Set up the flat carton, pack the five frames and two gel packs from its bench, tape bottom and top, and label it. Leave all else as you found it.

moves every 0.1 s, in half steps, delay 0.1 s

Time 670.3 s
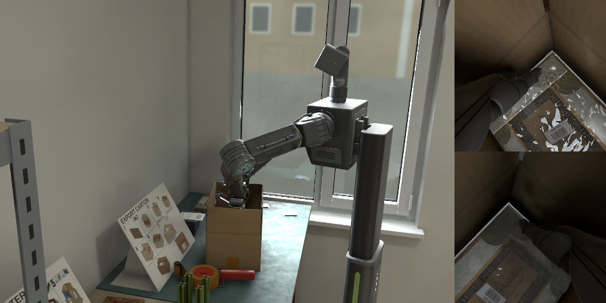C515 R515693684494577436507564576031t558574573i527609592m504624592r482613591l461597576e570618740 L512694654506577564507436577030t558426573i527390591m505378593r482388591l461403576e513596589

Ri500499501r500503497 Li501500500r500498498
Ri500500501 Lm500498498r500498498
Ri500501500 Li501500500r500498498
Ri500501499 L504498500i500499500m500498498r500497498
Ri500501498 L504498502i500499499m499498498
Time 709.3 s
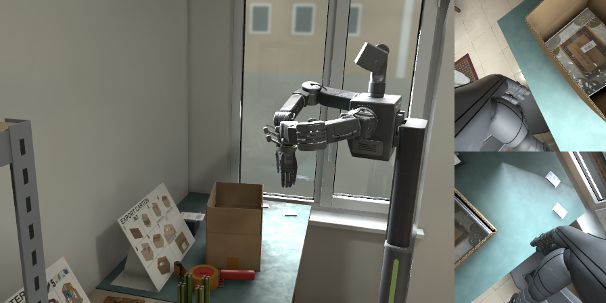C515 R562637701501577436503564577081t513489603i518589604m503590606r490591602l476588586e604567770 L562638674503576565499435576081t513510603i518411604m503410605r490410602l477412586e572577593

hold
hold
hold
hold
hold
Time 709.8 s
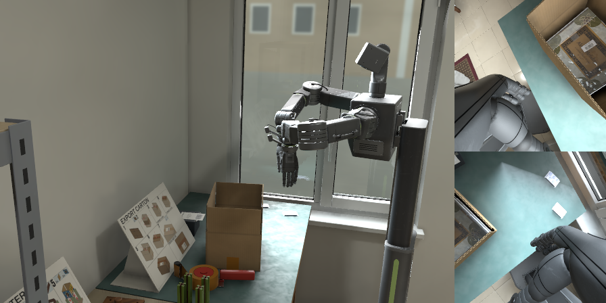C515 R563637701501577436503564577081t513489603i518589604m503590606r490591602l476588586e604567770 L563637675503576565499435576081t513510603i518411604m503410605r490410602l477412586e573577593

hold
hold
hold
hold
R502502500 L502502500
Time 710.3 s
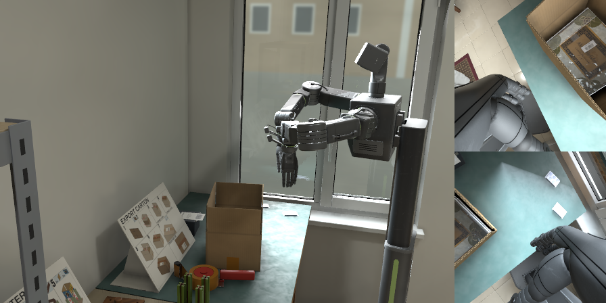C515 R563637701501577436503564577081t513489603i518589604m503590606r490591602l476588586e604567770 L563637675503576565499435576081t513510603i518411604m503410605r490410602l477412586e572577593

R502510500e498514498 L502510500e500512500
R504526500e500528498 L502526500e498526502
R504546502e500546498 L504546502e498544502
R504562502e498562498 L504562502e498558502
R502564502e498564498 L504564502e498560502
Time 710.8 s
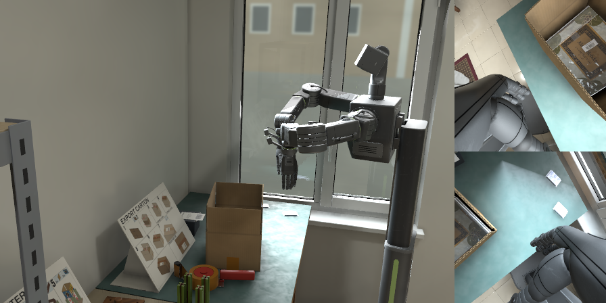C515 R563642701501577436503564577081t513489603i518589604m503590606r490591602l476588586e604572770 L563642674503576565499435576081t513510603i518411604m503410605r490410602l477412586e572582593

R502560500e498562498 L502560500e500558500
R504556500e498558498 L502554500e500554500
R504550500e500554498 L504550500e500552500
R504550502e500554500 L504550502e500554502
R504546502e500552500 L504546502e500554500
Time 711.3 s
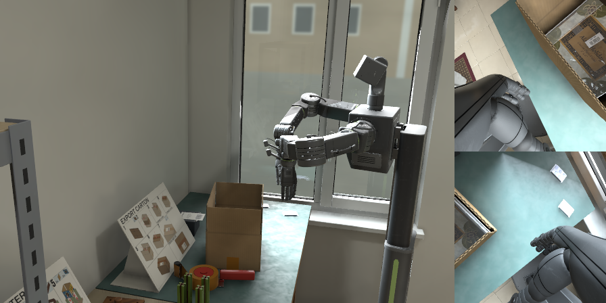C515 R563653701501577436503564577081t513489603i518589604m503590606r490591602l476588586e604583770 L563654674503576565499435576081t513510603i518411604m503410605r490410602l477412586e572593593

R504534502e500542500 L502534502e502544500
hold
hold
hold
hold
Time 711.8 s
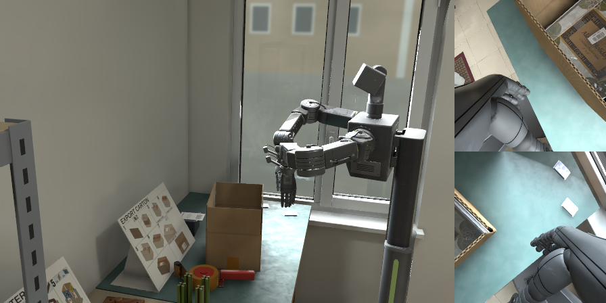C515 R563659701501577436503564577081t513489603i518589604m503590606r490591602l476588586e604588770 L563659675503576565499435576081t513510603i518411604m503410605r490410602l477412586e572599593

hold
hold
R500500502 L504500504500502500500t500498501i500503501m500501500
R496498510496498502500 L508508514502516500500t500494502i500507502m500505500r500505500l500503502
R488498520492496504500 L510518530504534502500i500506501
R480496532486496508500 L516530550506556502500m500505500l500503502
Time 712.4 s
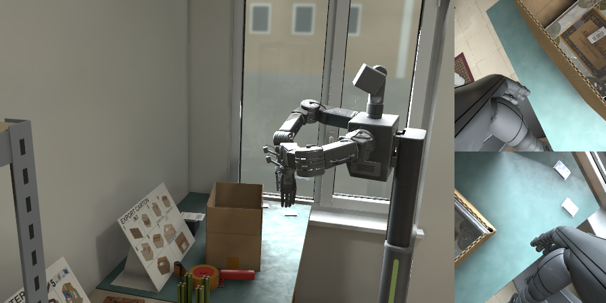C515 R563659702501576435502565576081t513489603i518589604m503590606r490591602l476588586e605589771 L563660675505576565502435576081t513508604i518415605m503413605r490413602l477414587e571599594

R474496540482494510500 L520540570508572504500t499497501m500499500r500503500l500503501
R470494544480492512500 L524546582510582508500t500491501i500503501m500501500l500502501e444510574
R470494544478492512500 L526550590510586510500t500499500i500501500
R472492542480492512500 L528552596510586514500t500493501i500505501m500504500
R476490538480494512500 L532554600510586518500t500489501i500507501m500505500
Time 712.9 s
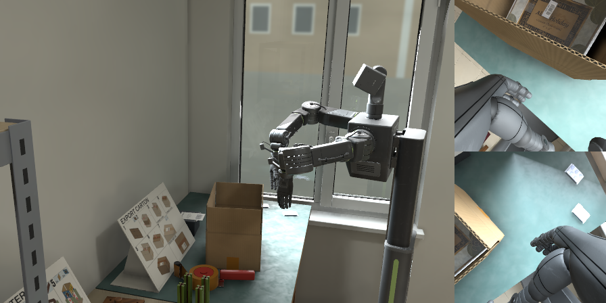C515 R557658709500568426495574567081t513489603i518589604m503590606r490591602l476588586e609593780 L567668689534573559539432562071t513500606i517419606m503416605r490417602l477417588e561601608

R478490536482494514500 L534554606510586522500t500503499i500498500m500501500
R482490532482494514500 L536554612508586524500i500496499
R484488528484494514500 L539554620506586528500e461524646
R490488526486494512500 L541554624504586530500e471524654
R494488520488494512500 L543554628504584534500e483520662
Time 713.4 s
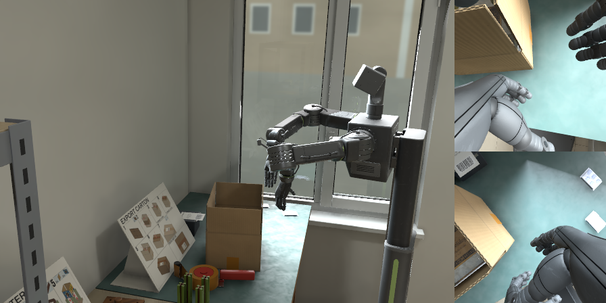C515 R552655715498558419485580558081t513489603i518589604m503590606r490591602l476588586e613596787 L574679710551578537575439524072t513503605i517418605m504417605r490417602l477417588e551606634

R498488516490496510500 L543552628502584536500t500501500
R502486508494496510500 L543550628500582538500
R506486506496498510500 L541548628500582538500
R508486502498498510500 L541546626498582538500
R510486500498498510500 L539544624500582538500
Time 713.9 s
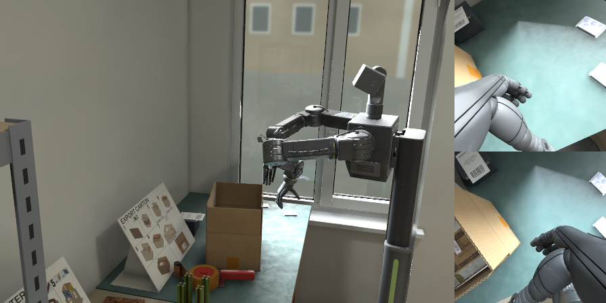C515 R551653718496553416478582553081t513489603i518589604m503590606r490591602l476588586e616597790 L581690734545589509588458477074t513504605i518418605m504417605r490417602l477417588e553610665

R512488498500498508500 L536540618500584536500e548532618
R514488498502498508500 L532536612502584536500e550534600
R512490496502498508500 L530532606506584534500e550526588
R510490498502498508500 L526530598508584532500e546530568
R510492498502498506500 L524526590512584530500e540546546
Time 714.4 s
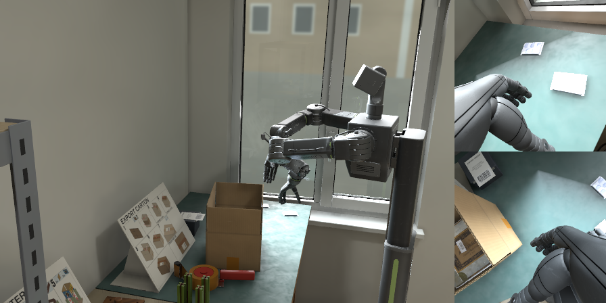C515 R553651717494553416473580553081t513489603i518589604m503590606r490591602l476588586e618596792 L586698756522597489569477431074t513504605i518418605m503417605r490417602l477417588e562615686

R508492502504498506500 L522526584514584528500e536564524
R506492502504500506500 L518522576518584528500e530572506
R504492504502500506500 L516520568522582528500e528572498
L512516554522570524500e522562492
R504496502502498504500 L508512540518556518500e518548492
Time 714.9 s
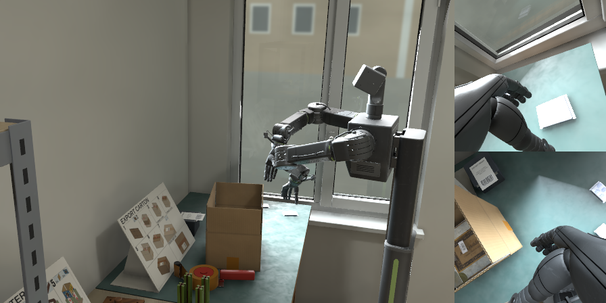C515 R554649718493555417469578554081t513489603i518589604m503590606r490591602l476588586e619594794 L590703772498600493523494403074t513504605i517418605m504417605r490417602l477417588e568627689

L504508524512536512500
R502498500
hold
hold
hold
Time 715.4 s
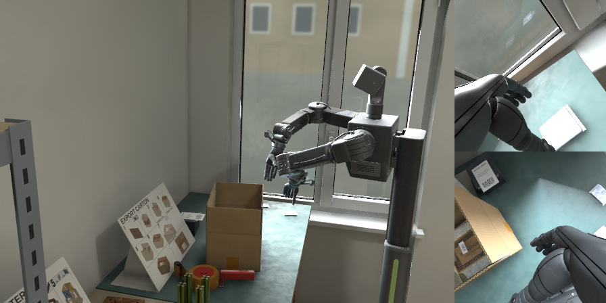C515 R554649719493555417468577554081t513489603i518589604m503590606r490591602l476588586e619594794 L590705776491600501503501400074t513504605i517418605m503417605r490417602l477417588e570631688

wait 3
R500500494 L500498496
L500498494
hold
hold
R502498496
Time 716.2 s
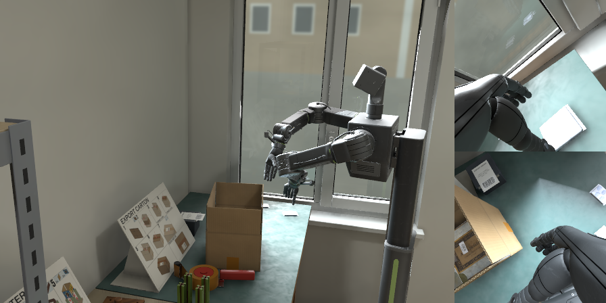C515 R554649719493555417468578554081t513489603i518589604m503590606r490591602l476588586e619594794 L590705776491600501503501400074t513504605i517418605m503417605r490417602l477417588e569631688

L500500498
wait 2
L502512498e508520496
L500530496e516538492
L500552496e528560486
L498566496502502500500e538570484
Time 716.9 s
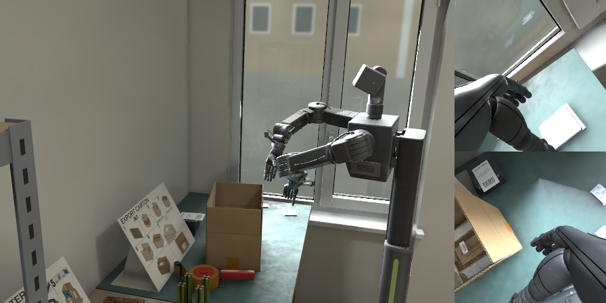C515 R554649718493555417468578554081t513489603i518589604m503590606r490591602l476588586e619594794 L589707776491600501503501400074t513504605i517418605m503417605r490417602l477417588e571635686

L500568496e542570486
L500564496e544562488
R502500498 L502550496e538550492
L500538496e530538496
L502524496e520524498
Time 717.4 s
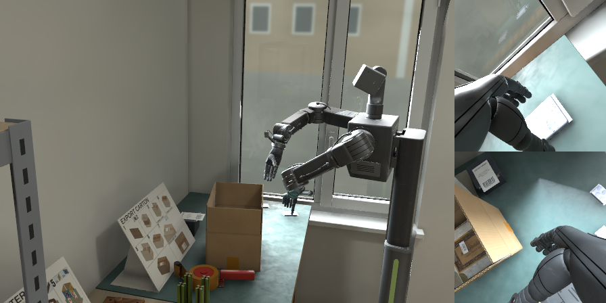C515 R554649718493555417468578554081t513489603i518589604m503590606r490591602l476588586e619594794 L589719776491600501502502400074t513504605i517418605m503417605r490417602l477417588e579647684

hold
hold
hold
hold
Lt500496500i500505500m500504500r500504500l500502501
Lt500491500i500510500m500510500r500509500l500506503
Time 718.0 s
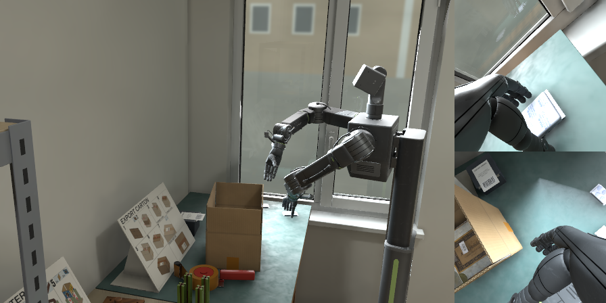C515 R554649718493555417468578554081t513489603i518589604m503590606r490591602l476588586e619594794 L589722775491600502502502400074t513504605i517418605m503417605r490417602l477417588e580649684

Lt500489500i500512500m500512500r500511500l500508503
Lt500490500i500512500m500512500r500511500l500510502
Lt500490500i500512500m500512500r500511500l500511501
Lt500490500i500512500m500512500r500512500l500513500
Lt500499500i500500499m500499500r500506500l500506500
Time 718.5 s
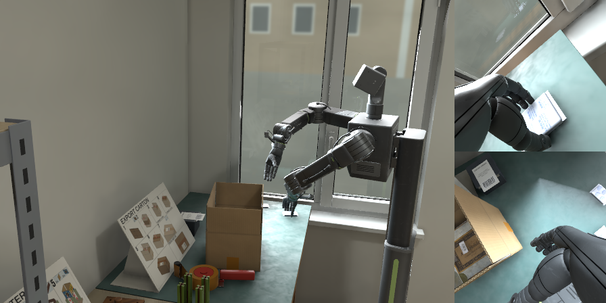C515 R554649718493555417468578554081t513489603i518589604m503590606r490591602l476588586e619594794 L589722775491600502502502400047t513492605i517433606m504433606r490433602l477431592e580648684

Lt500494499i500500499m500498499
Lt500490499i500501499
Lm500501499
Lt499491499i500506500m500504500l500502500
Li500507500r500502499
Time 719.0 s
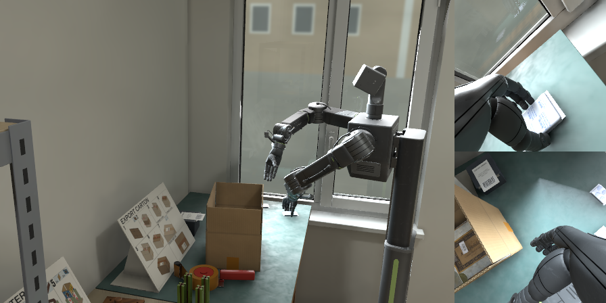C515 R554649718493555417468578554081t513489603i518589604m503590606r490591602l476588586e619594794 L589722775491600502502502400045t513490604i518433605m503432605r490435603l477435592e580649684

Ll500503500
Lt500491500
hold
hold
Rt500501500i500499500m500499499r500498500l500499500 L500482498
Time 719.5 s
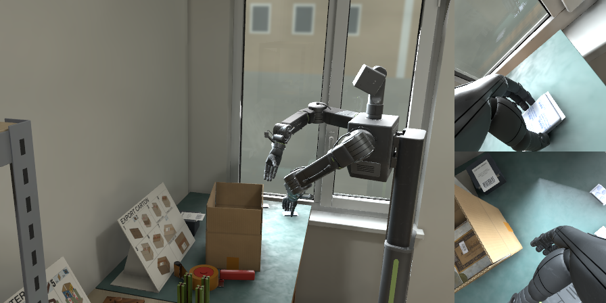C515 R554649718493555417468578554081t513489603i518589604m503590606r490591602l476588586e619594794 L589722775491600502502502400043t513490605i518434605m503434605r490437602l476438592e580649684

L500464498
Rm500499500 L500440498
R498502498500500502500 L502426498
R488516506500500506500 L504428494500498496500
R474534514500500514500 L504436490500494492500
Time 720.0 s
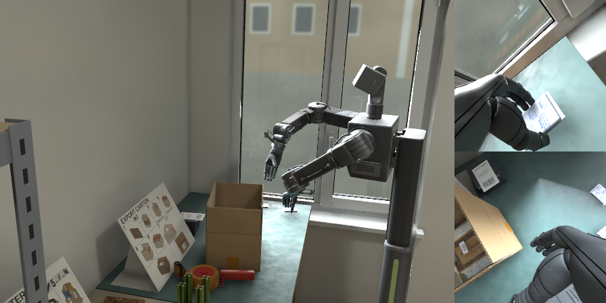C515 R554649718492555417467577554081t513490603i518588604m503589605r490589602l476587586e619594794 L589713775491600502502502400043t513490605i518434605m503434605r490437602l476438592e575645682

R452560526500500522500 L506456482498490484500
R434580536498502530500 L508470478498488478500
R424596544496508534500e496568494 L510482472498484472500
R420602550492518536500 L512486470500482468500
R420600554486532532500 L514486466500480464500
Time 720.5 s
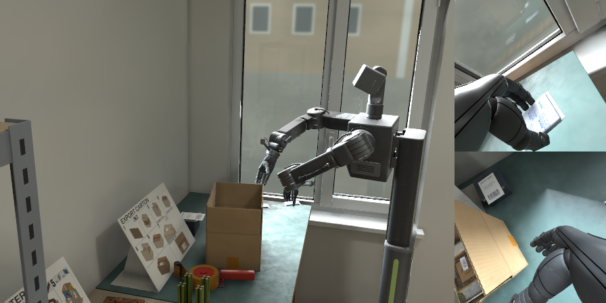C515 R542662724482551416456572553081t513490603i518588604m503588605r490589602l476587586e618605793 L591706772503600501510501400043t513490605i518434605m503434605r490437602l476438592e571644677

R422592556478546526500 L514484466500478462500
R430578556468558518500 L514484468500478462500
R438564554460566510500 L512484470500478464500
R448548550454570502500 L514484472500480468500
R456536548450570498500 L512484476500482470500
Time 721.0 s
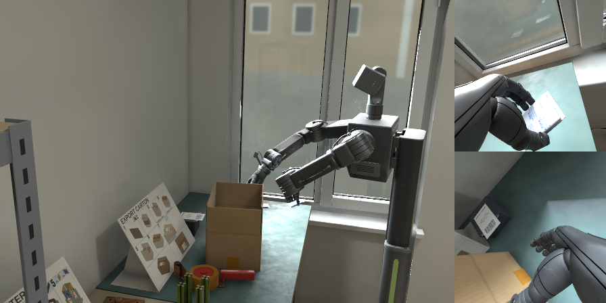C515 R527678735450532420464576553081t513490603i518588604m503588605r490589602l476587586e620622790 L594703766527596503524497403043t513490605i518434605m503434605r490437602l476438592e570646669

R464526546446570494500 L512486478500484472500
R472518546444568490500 L512488480502486474500e504514472
R478512544442566488500 L510488482502486476500e504514472
R482508544442566488500 L508488484502486478500t501491499m500503499e504512476
R488506542442564486500 L508488486500488480500e502510478
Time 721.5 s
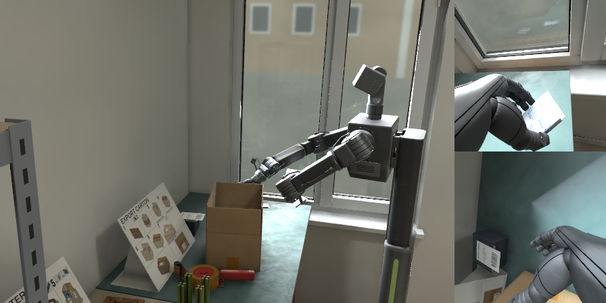C515 R519682745419511443489594533081t513490603i518588604m503588605r490589602l476587586e624634787 L597700762544590508533492406043t513490605i518434605m503434605r490437602l476438592e570649663

R490504542442564486500 L508488486500488480500
R494504540442562486500 L510488486500490480500
R498504540440562486500 L510488486500490480500
R502504540440560486500 L508488488500490482500
R504502538440560486500 L508488488500488482500
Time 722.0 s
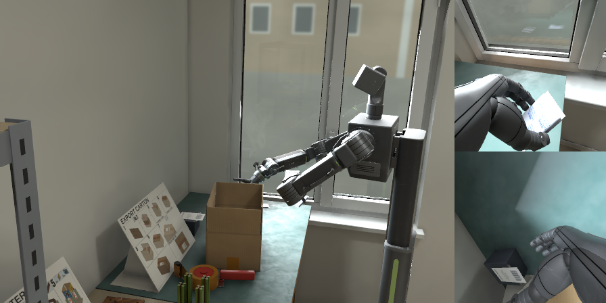C515 R516683754402504479505600494081t513490603i518588604m503588605r490589602l476587586e627642784 L598698760554583512539487409043t513489605i518434605m503434605r490437602l476438592e570650659

R506502536440560486500 L508488490502488482500
R508502534438558486500 L508490490502490482500
R512504534438558486500 L508490490500490482500
R514504534438558486500 L508490490500490482500
R516506532438558486500e510520486 L508490490500490484500
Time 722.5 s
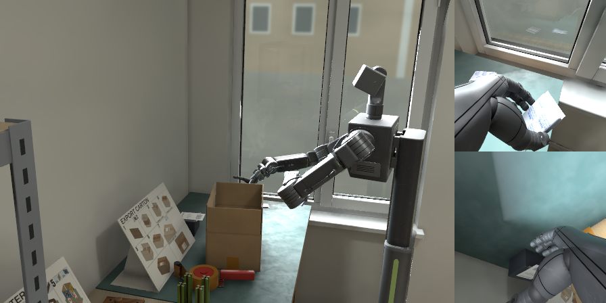C515 R517684762402513515504588452081t513490603i518588604m503588605r490589602l476587586e630648781 L600696759563576517544483412043t513489605i518434605m503434605r490437602l476438592e571652656

R518504530438558486500e510518486 L508490490500490484500
R520506528438558488500e510518486 L508490490500490484500
R520506526438558488500 L508490490502490482500
R522508524438558488500 L508490490502490482500
R524508524438558488500 L508490490502490482500
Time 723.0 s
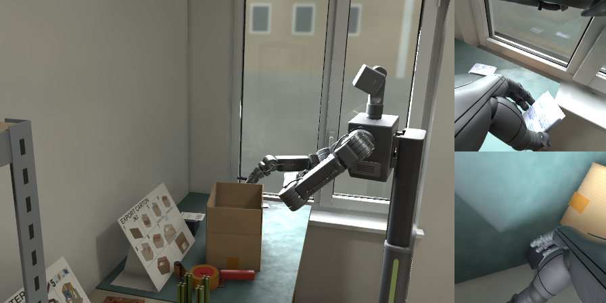C515 R521686769416534541486561422081t513490603i518588604m503588605r490589602l476587586e633652779 L601694757570568522548478415043t513489605i518434605m503434605r490437602l476438592e572653652

R524508524438558488500 L508490490500490482500
R526510522436558488500 L508490492500490482500
R526510522436558488500 L508490492500490482500
R528512522438558486500 L508488492500490482500
R530512522438558486500e510508500 L508488490500488480500
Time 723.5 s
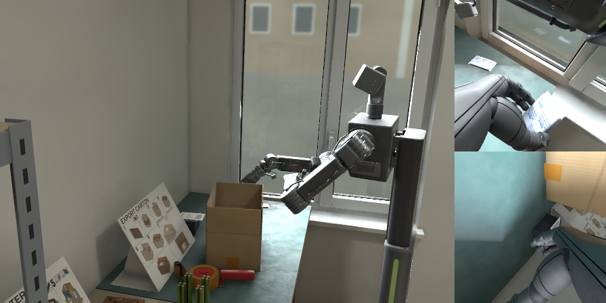C515 R526689774438561550457527414081t513490603i518588604m503588605r490589602l476587586e635656775 L603692756576559527550472418043t513489605i518434605m503434605r490437602l476438592e573654649

R532514522440558486500e512506506 L510490490500488480500
R534514526440560488500 L510490490500488480500
R536516530440560488500 L510490490500488478500
R538518534442562486500 L510488490502488478500
R542520540444562486500 L510490490502488476500
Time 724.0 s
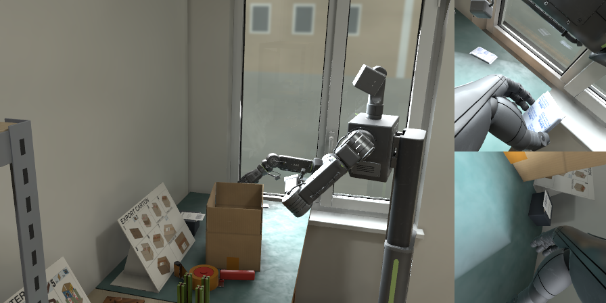C515 R533693779463585539427499432081t513490603i518588604m503588605r490589602l476587586e639659775 L604689754581548533552465422043t513489605i518434605m503434605r490437602l476438592e575656646

R550526548446564484500 L512490488500486474500
R558532560450566482500 L512490488500484472500
R570538572458566480500 L512490488500484470500
R578540580466562478500 L512490488500484470500
R574538576478552480500 L512492488500486474500
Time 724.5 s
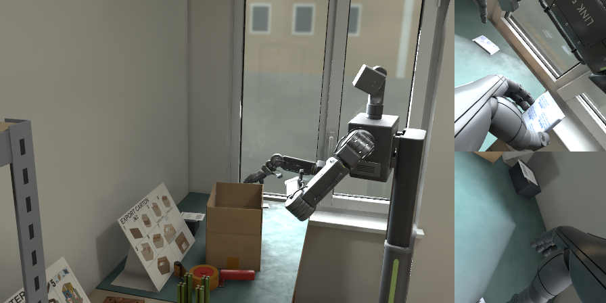C515 R544699790487598518404493472081t513490603i518588604m503588605r490589602l476587586e644662774 L606687753585533542553456427043t513489605i518434605m503434605r490437602l476438592e578659641

R562530562486540484500 L508492490500488480500
R540520540494524490500
R522510520 L504496496
hold
R504500502500502498500 L502500498500500498500
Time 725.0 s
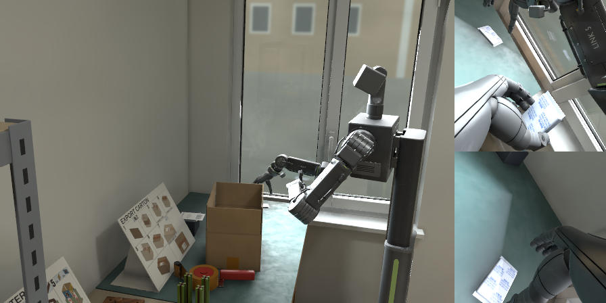C515 R553704800499599511400499493081t513490603i518588604m503588605r490589602l476587586e648663775 L607686751585523547552450431043t513489605i518434605m503434605r490437602l476438592e579660639

hold
hold
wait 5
R502500498
R502516498
R502534496500502500500
